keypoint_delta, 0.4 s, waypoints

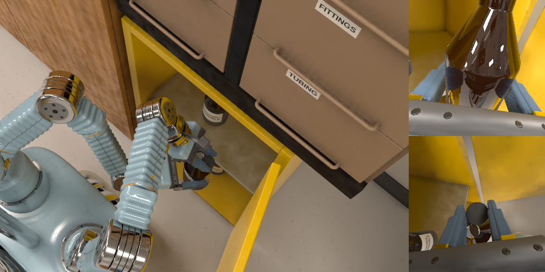R 77 1238 412, 57 79 -22, -36 0 -93, 35. L 65 1402 442, 97 17 16, 16 0 -99, 84. Camera 1509, 5 93 36, 100 -6 0

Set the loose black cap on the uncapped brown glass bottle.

R498509509486499467512499532 L490499497495500499506500480
